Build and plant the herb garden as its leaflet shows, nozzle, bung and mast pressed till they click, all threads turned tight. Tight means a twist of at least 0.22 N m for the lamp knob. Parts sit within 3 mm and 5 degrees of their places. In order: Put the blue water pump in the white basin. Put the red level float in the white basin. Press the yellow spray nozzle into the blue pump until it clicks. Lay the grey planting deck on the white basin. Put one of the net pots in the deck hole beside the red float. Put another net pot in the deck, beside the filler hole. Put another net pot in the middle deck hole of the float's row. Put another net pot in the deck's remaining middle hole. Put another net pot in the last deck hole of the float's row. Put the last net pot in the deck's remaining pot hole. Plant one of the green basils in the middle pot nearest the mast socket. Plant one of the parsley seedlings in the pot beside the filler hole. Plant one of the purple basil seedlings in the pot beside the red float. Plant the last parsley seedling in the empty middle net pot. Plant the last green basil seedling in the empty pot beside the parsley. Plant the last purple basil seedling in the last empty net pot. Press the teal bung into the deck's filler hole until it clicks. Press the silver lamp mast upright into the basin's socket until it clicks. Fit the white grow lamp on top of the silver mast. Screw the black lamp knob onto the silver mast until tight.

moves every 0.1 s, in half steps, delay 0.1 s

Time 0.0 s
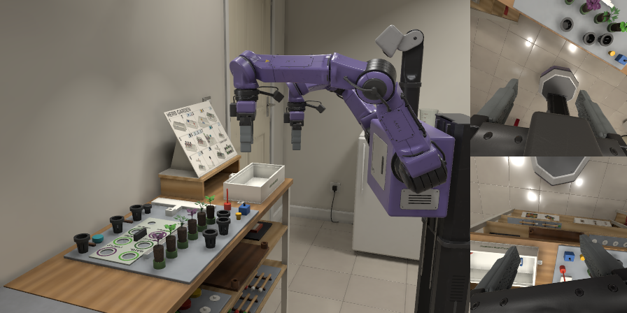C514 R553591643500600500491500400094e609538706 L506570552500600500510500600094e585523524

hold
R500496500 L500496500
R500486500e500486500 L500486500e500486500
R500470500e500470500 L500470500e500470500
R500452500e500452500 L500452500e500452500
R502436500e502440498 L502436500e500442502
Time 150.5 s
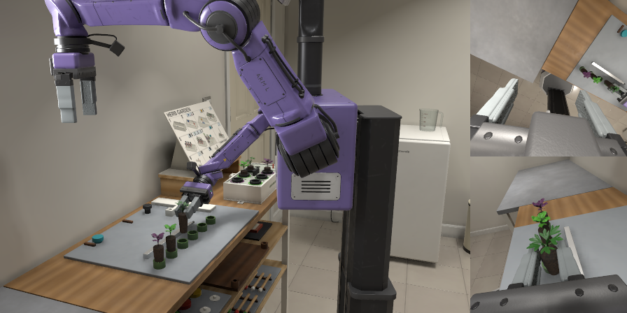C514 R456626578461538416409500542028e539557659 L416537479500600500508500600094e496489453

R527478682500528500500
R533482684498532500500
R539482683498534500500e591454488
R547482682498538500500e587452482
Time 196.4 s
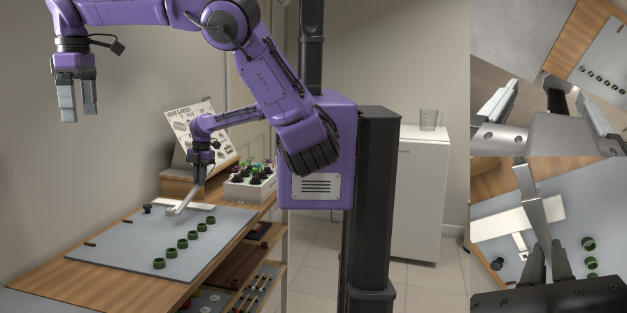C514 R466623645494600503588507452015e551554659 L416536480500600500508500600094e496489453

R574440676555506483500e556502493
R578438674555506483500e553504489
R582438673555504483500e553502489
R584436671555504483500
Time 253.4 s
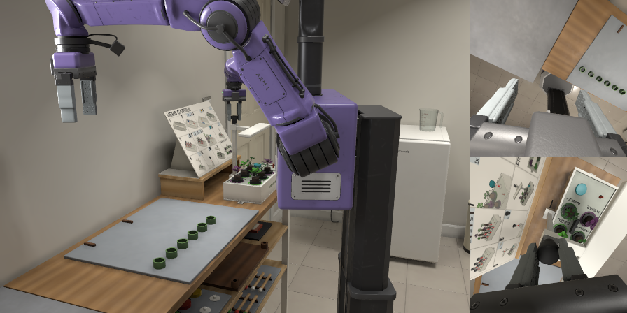C514 R497578721499600499600501507032e547550659 L416537480500600500508500600094e496489453

R502500502500654500500
R502500502500654500500
R502500502500652500500
R502500502500652500500
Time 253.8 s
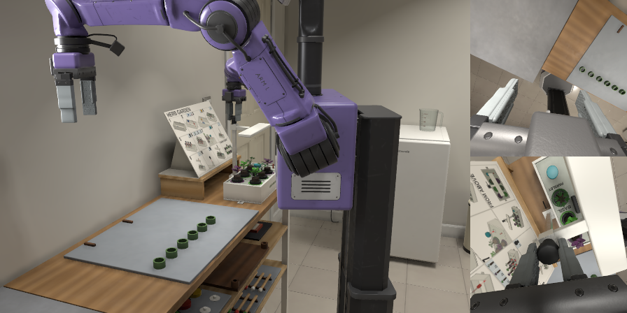C514 R497578721499600500568501426032e548550659 L416537479500600500508500600094e496489453

R502500502500652500500
R502500502500654498500
R502500502500654498500
R502500502500654498500
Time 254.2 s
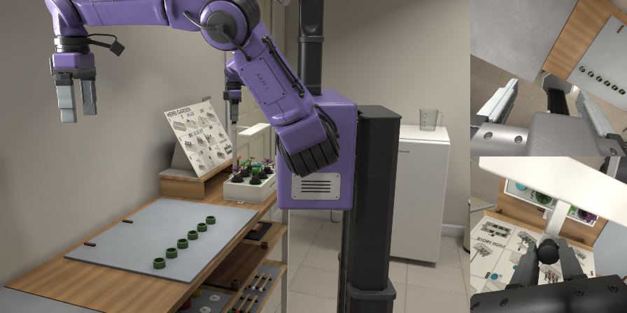C514 R497578721499600501495501400032e548550659 L416537479500600500508500600094e496489453

R502500502500652500500
R502500502500652500500
R502500500500652500500
R502500500500654500500
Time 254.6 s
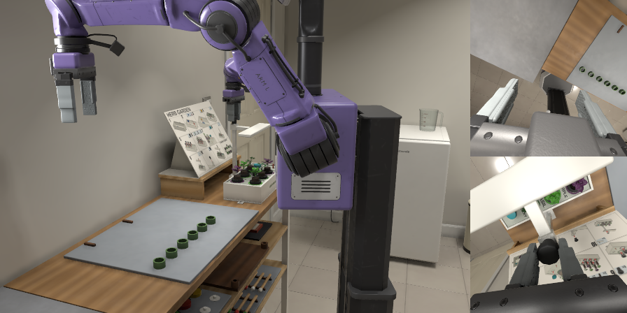C514 R497578721500600501433501426032e548550659 L416537479500600500508500600094e496489453

R502500500500654500500
R502500500500654500500
R502500500500652500500
R502500500500652498500
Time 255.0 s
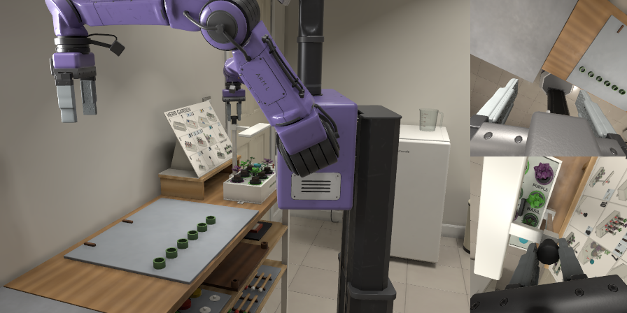C514 R497579721501600500400501507032e547549659 L416537480500600500508500600094e496489453

R502500500500652498500
R502500500500650498500
R502500500500618500500
R502500500500574500500
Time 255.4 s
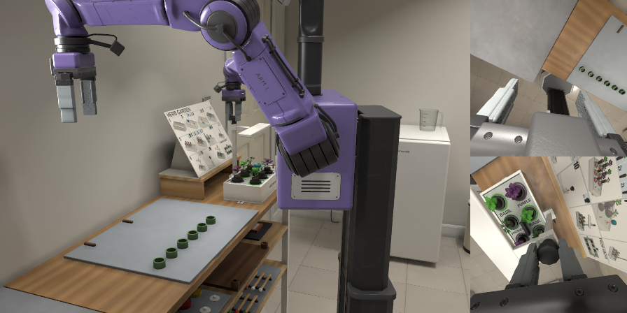C514 R497579721501600499427501568032e547549659 L416537480500600500508500600094e496489453

hold
hold
hold
hold
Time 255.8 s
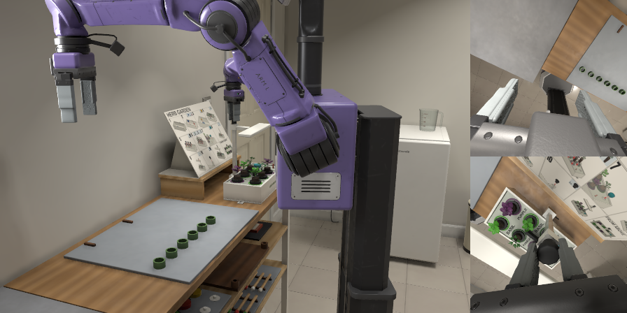C514 R497579721501600499452501588032e547549659 L416537480500600500508500600094e496489453

R502500500500502500510
hold
hold
hold
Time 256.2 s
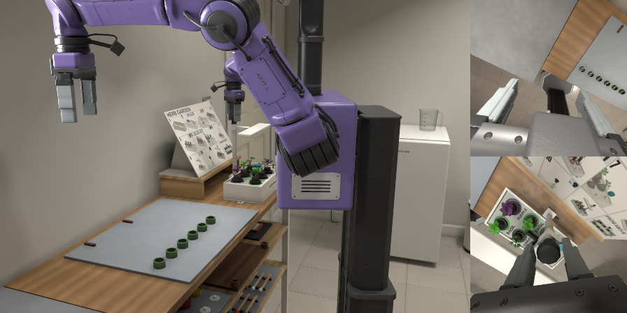C514 R497579721501600499453501588042e547549659 L416537480500600500508500600094e496489453

R500500500500496500500
R500500500500464500500
R500500500500420500500
R500500500500382500500
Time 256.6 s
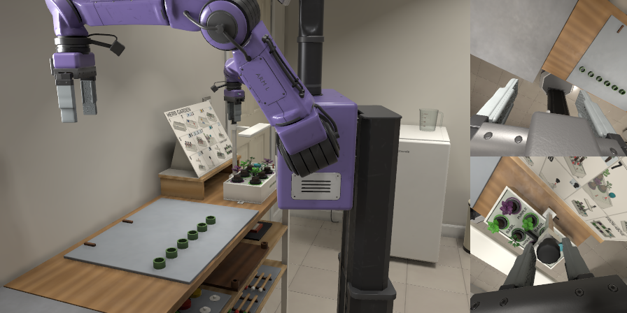C514 R497579721501600499442501581042e547549659 L416537480500600500508500600094e496489453

R500500500500360500500
R500500500500352500500
R500498500500348500500
R500498500500346500500
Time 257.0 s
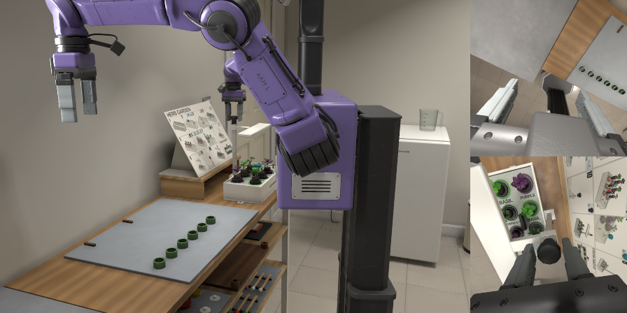C514 R497579721501600500402501521042e547550659 L416536480500600500508500600094e496489453

R500500500500346500500
R500500500500346500500
R500500500500348500500
R500500500500348500500
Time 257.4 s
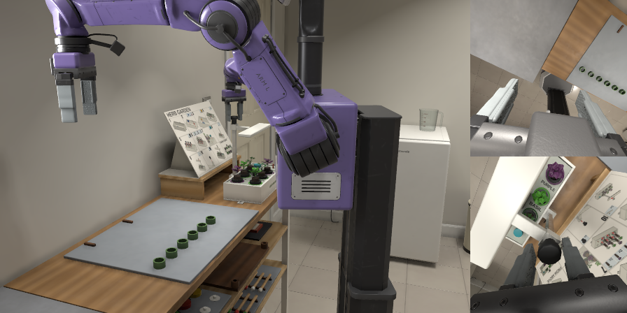C514 R497579721500600501417501445042e547550659 L416536480500600500508500600094e496489453

R500500500500348500500
R500500500500348500500
R500500500502346500500
R500498500500346500500
